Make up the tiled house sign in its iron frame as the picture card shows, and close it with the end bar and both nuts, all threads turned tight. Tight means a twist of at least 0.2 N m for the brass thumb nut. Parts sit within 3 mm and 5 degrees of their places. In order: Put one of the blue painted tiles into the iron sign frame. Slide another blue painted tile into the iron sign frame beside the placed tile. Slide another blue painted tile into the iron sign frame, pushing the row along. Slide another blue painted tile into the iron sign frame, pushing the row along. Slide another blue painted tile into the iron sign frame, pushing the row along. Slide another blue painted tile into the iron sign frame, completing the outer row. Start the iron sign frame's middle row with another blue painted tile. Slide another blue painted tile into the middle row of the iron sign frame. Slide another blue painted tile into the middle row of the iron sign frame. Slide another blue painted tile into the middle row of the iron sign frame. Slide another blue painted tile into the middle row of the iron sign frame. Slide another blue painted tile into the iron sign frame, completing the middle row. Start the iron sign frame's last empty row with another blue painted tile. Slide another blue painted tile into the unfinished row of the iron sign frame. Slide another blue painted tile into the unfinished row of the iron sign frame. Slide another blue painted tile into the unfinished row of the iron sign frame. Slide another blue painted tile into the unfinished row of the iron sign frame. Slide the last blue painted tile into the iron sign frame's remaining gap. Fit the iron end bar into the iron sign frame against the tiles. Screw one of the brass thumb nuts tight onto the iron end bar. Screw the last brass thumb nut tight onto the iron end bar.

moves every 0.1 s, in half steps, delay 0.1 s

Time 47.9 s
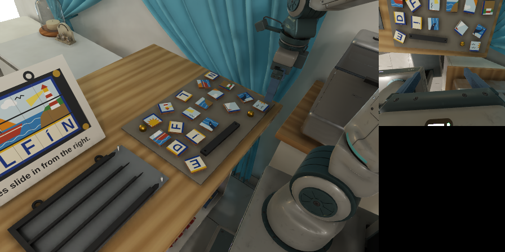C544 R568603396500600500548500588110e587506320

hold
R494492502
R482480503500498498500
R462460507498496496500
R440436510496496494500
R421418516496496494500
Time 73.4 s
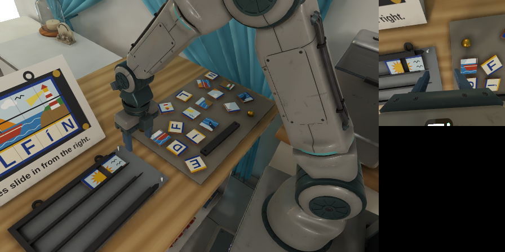C544 R482643379500600500566500575062e531520343

R609498586500524500500
R609498586500524498500
R607500583500524498500
R609500584500524500500
R609500586500524500500e527504539
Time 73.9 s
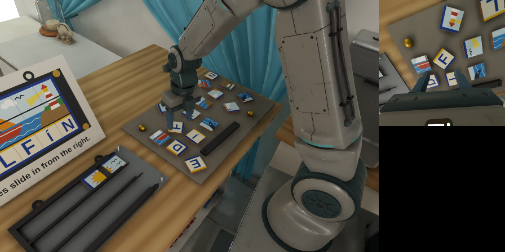C544 R508643399500600500580500560062e539518351

R609500586500524500500
R607504583500524498500
R607506583500522498500
R603508581500520500500
R588510569502516500500
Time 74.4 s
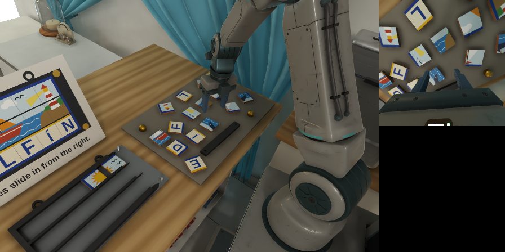C544 R536644421500600499591500542062e547521363

R572510554502512500500
R549508538
R529504525
R514502510500500498500
hold
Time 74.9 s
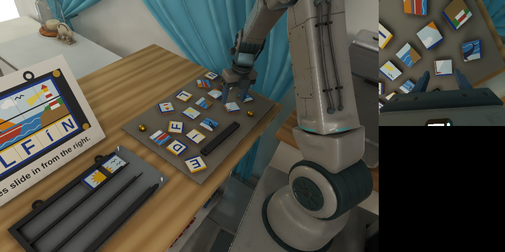C544 R553646434499600500594501534062e552525373

hold
hold
hold
R500510500
R500522498
R500532498
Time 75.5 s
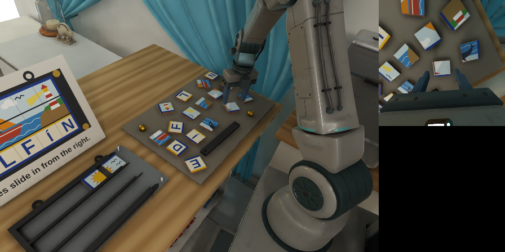C544 R553648435500600500594500534062e552526374

R500532498
R500526500
R500518500
hold
hold
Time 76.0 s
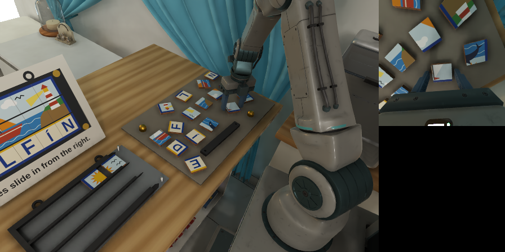C544 R553654434500600500594500534062e551529377

hold
R500500500500500500479
hold
hold
hold
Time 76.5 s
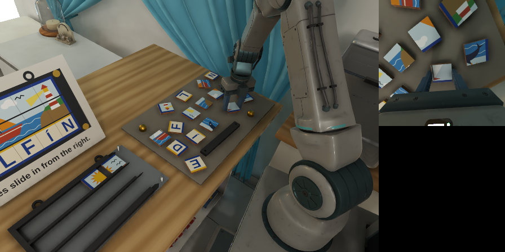C544 R553654434500600500594500534049e551529377

hold
R500500500500500500490
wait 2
R500484500
R498466500
R486454492500498500500
R471456481500492500500
R455468471500480500500
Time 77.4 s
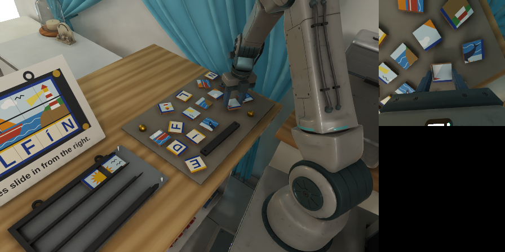C544 R551647433500600500594500535049e551524371

R449480466500470500500
R447492464500456500500
R447496464500442500500
R445498464498428500500
R445498462498418500500
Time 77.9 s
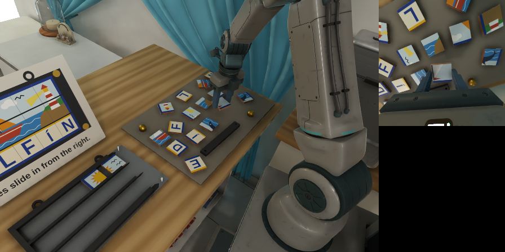C544 R539644425500600500578500563049e550521365

R445500464500410500500
R445500464500406500500
R445500464500404500500
R445500464500404500500
R447500462500404500500
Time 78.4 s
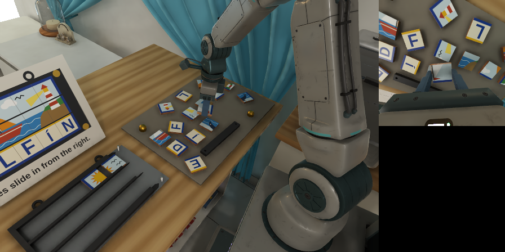C544 R524643415500600500499500600049e551519363

R445500462500404500500
R445500464498404500500
R445500464498404500500
R447500464500404500500
R445500464500404502500
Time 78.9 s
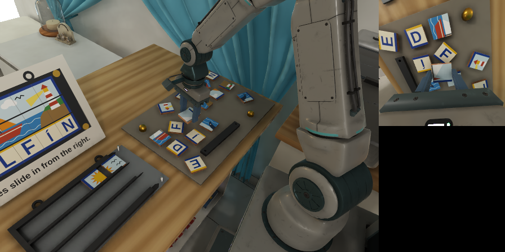C544 R511643406501600500428501570049e550520363

R445500464500404502500
R445502464500404500500
R445502464500404500500e484510505
R445504462500406500500e484512509
R447506464500412500500e484514513
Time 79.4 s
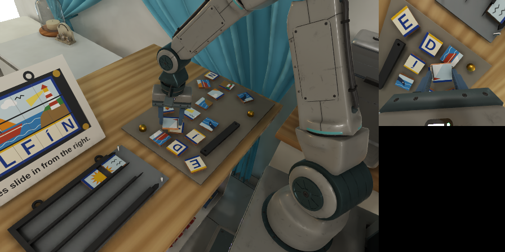C544 R497644397500600500401500489049e548521365

R447508466500420500500
R447512464500432502500
R447514464500444502500
R447516464500458500500
R449516466500470500500
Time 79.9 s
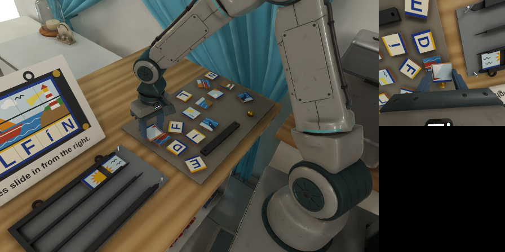C544 R482647387500600500433500426049e541527369

R459512473500482500500
R473508481
R486504490
hold
hold
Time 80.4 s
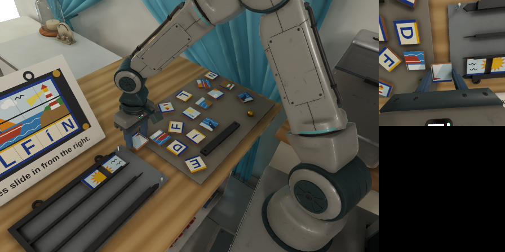C544 R474649381500600500441500419049e536530369

hold
hold
R494506494
R488516486
R481524477
R479524473
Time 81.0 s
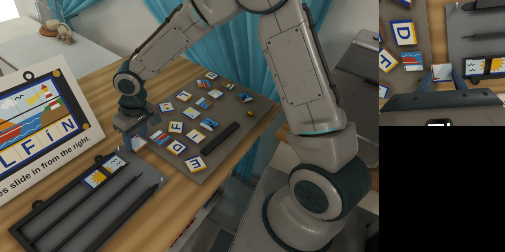C544 R473651380500600500441500419049e535531369

R477516469500498500500
R477508467
R473502465
R469500459500500500510
R467500455500500500508
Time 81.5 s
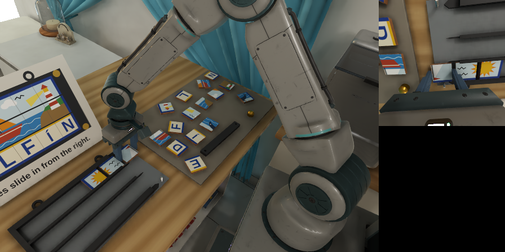C544 R466655371500600500442500419049e527534366

R467500455
R475500465
R483500475
hold
hold
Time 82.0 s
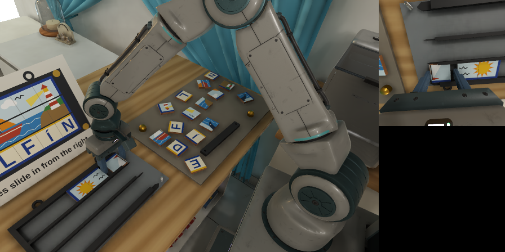C544 R460655362500600500442500419057e523535363

R500500500
hold
R500498500
R500482500
R502466504
R517452519500504500500
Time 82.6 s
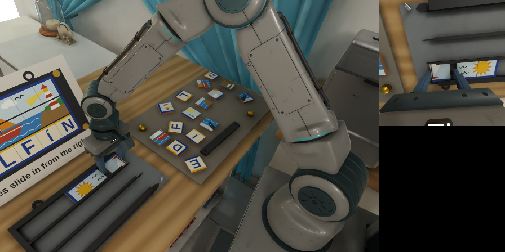C544 R459652362500600500442500419057e523534362

R535450539500512500505
R552462558500524500500
R560480568500536500500
R566494572500552500500
R568498574500568500500
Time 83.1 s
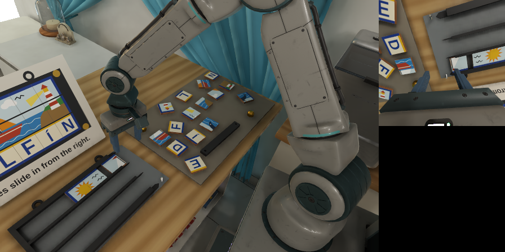C544 R470643374500600500426500432062e534527363

R566500574500582500500
R566500574500590500500
R566500574500596500500
R566500574500596500500
R566500574500596500500
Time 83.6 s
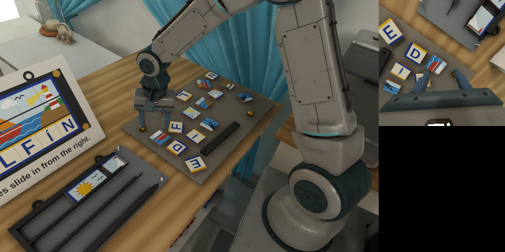C544 R488643394500600500400500505062e542523363

R566500574500596500500
R566498574500598500500e506500504
R566500572500598500500
R566500572500596500500
R568500574500596500500
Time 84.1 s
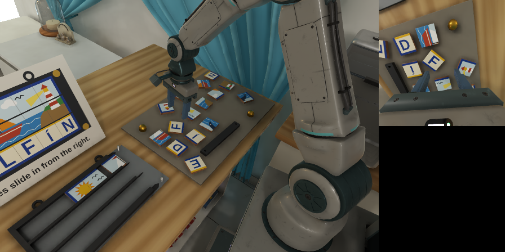C544 R505643413500600500440500580062e545523365

R566500574500596500500
R566502572500596498500
R566500574500594500500
R566502574500590500500
R566504574500578500500
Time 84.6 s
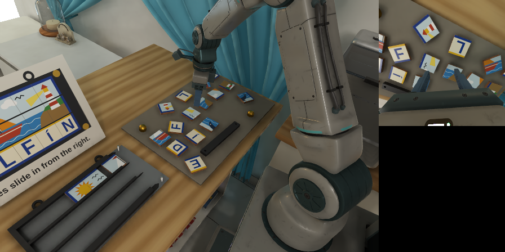C544 R522644432500600500523500597062e546526371

R564510570500564500500
R562510568502548500500
R556510562500534500500
R543508545500520500500
R527506529
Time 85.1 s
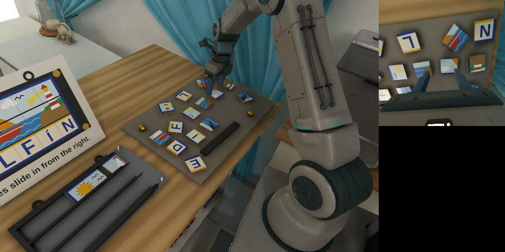C544 R538646451500600499566501575062e549534382

R512500512
hold
R500500500
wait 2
R500500500500506500500
R500500500500514500500
